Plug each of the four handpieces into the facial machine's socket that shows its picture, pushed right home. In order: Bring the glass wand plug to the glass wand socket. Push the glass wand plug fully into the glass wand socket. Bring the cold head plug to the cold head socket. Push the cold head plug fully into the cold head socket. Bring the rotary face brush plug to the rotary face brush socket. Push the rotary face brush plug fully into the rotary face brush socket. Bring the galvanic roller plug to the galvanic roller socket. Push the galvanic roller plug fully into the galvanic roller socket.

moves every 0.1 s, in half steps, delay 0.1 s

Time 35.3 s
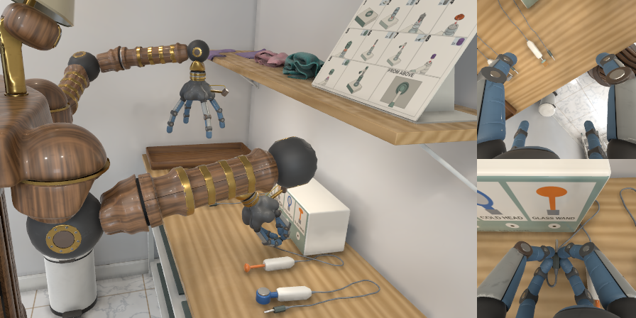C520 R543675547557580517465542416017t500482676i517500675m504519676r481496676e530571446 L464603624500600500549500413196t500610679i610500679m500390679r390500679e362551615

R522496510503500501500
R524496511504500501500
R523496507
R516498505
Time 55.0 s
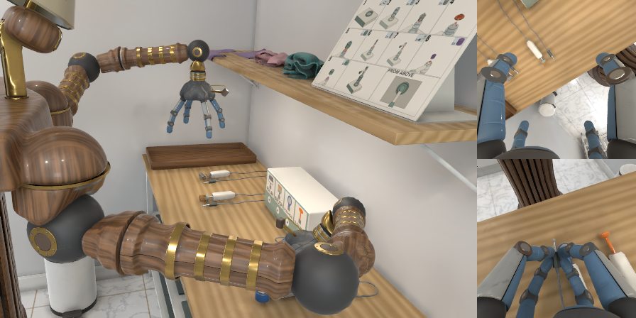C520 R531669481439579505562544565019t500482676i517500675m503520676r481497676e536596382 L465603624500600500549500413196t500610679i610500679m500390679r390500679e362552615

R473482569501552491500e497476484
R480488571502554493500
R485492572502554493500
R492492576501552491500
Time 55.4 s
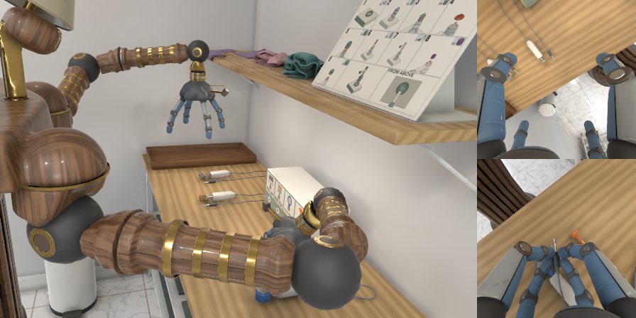C520 R526667497450583527585540535019t500482676i517500675m503520676r481497676e536591378 L464603624500600500549500413196t500610679i610500679m500390679r390500679e362552615

R493496578501552491500r504503498
R494498581501554491500
R495498579501554491500
R498498574502552493500e501430558
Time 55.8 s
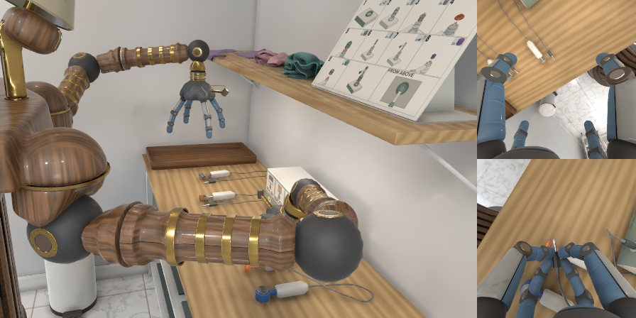C520 R525667516470585542594534498019t500482676i517500675m503520676r481497676e536582384 L465603624500600500549500413196t500610679i610500679m500390679r390500679e362552615

R498500568502550493500
R497500559502546493500
R499500551503542495500
R500500546503540495500
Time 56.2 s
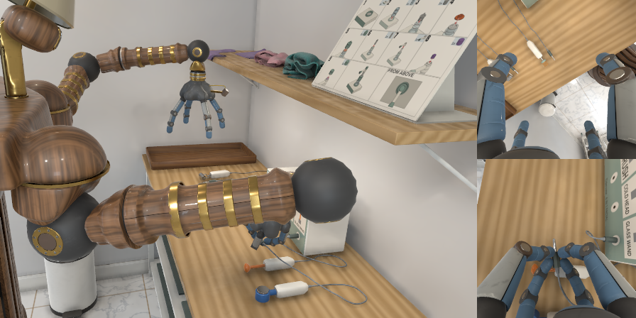C520 R526667531490586550589530465019t500482676i517500675m503520676r481497676e536565398 L464603624500600500549500413196t500610679i610500679m500390679r390500679e362551615

R500500542501538496500e489466566
R497500539501536496500e500508548
R500502540501540496500e508538546
R501504544501546496500e507544556
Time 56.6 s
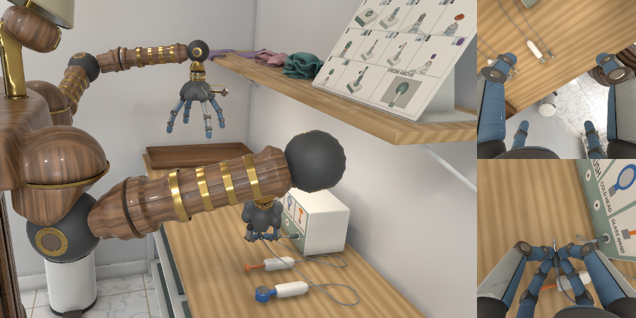C520 R526668540506586550575529441019t500482676i517500675m503520676r481497676e534558411 L464603624500600500549500413196t500610679i610500679m500390679r390500679e362551615

R502504546500552494500e501536571
R500504546500554494500e493528586
R502504546500552494500
R503504543500552494500
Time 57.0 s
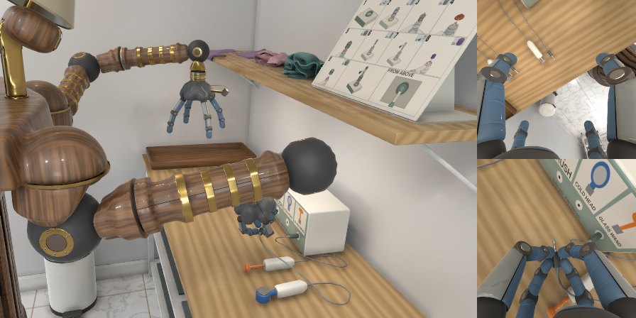C520 R528669552529586542544527415019t500482676i517500675m503520676r481497676e533566430 L464603624500600500549500413196t500610679i610500679m500390679r390500679e362551615

R504506541500552494500
R506508538502552493500
R507508537502552493500
R508508539502552493500
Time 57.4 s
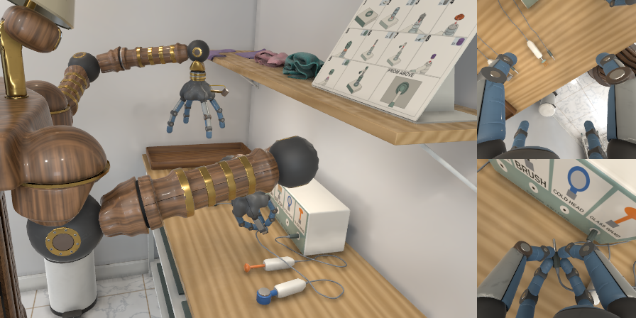C520 R530671559545584530514527405019t500482676i517500675m503520676r480497676e530570444 L465603624500600500549500413196t500610679i610500679m500390679r390500679e362551615

R510510539502552493500
R514510538501552491500
R515510535501548491500
R513508529501542491500
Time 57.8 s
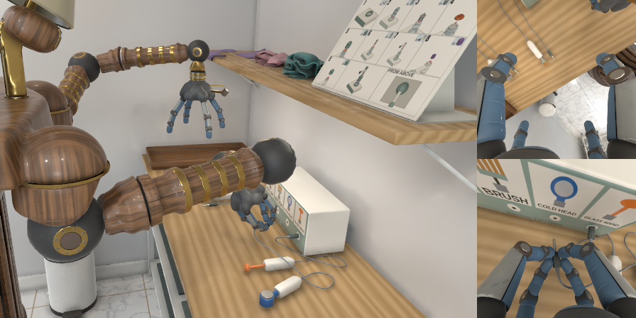C520 R533673568557582511477528407019t500482676i517500675m503520676r480497676e522577463 L464603624500600500549500413196t500610679i610500679m500390679r390500679e362551615

R513506523501534491500
R512504517504524492500
R507502510503516495500
hold
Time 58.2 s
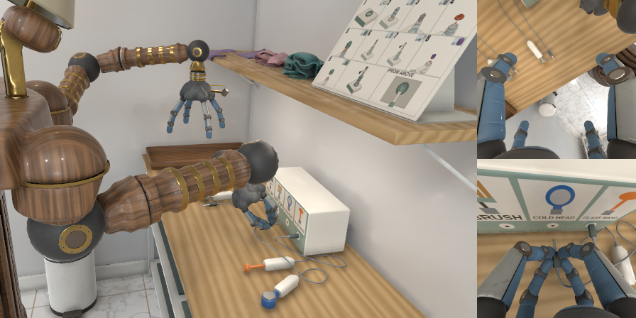C520 R536675572561579498458531415019t500482676i517500675m503520676r480497676e513583476 L464603624500600500549500413196t500610679i610500679m500390679r390500679e362551615

R499498498
hold
hold
hold
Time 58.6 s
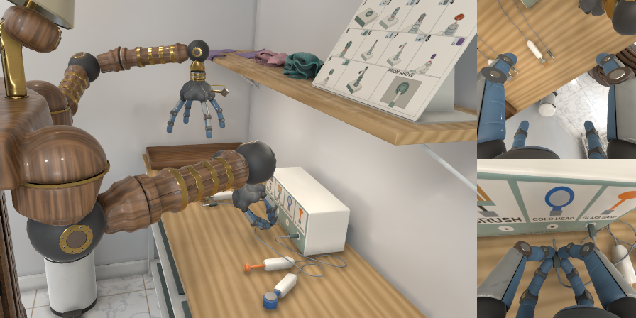C520 R536675573562578497457532416019t500482676i517500675m503520676r480497676e512584478 L464603624500600500549500413196t500610679i610500679m500390679r390500679e362551615

hold
hold
R518496505501502497500
R536496510501502496500
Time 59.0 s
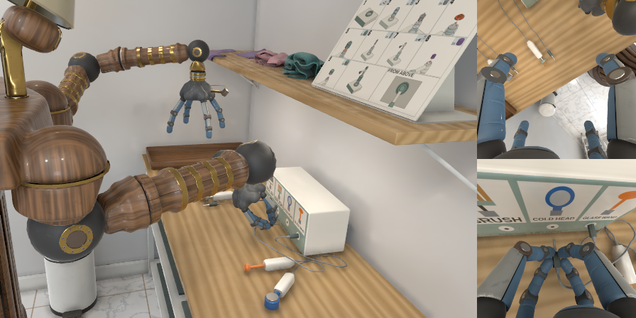C520 R537675573562578498457532416019t500482676i517500675m503520676r480497676e512584478 L464603624500600500549500413196t500610679i610500679m500390679r390500679e362551615

R531498507
R518498503
R511498501
R510498499
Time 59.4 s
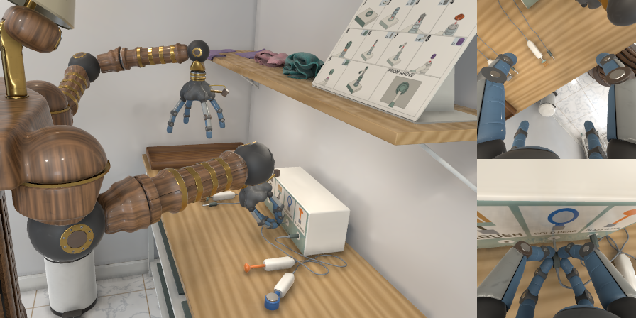C520 R543675575563577497456532416019t500482676i517500675m503520676r480497676e511585479 L465603624500600500549500413196t500610679i610500679m500390679r390500679e362551615

R510498499
R511496501
hold
R499498498
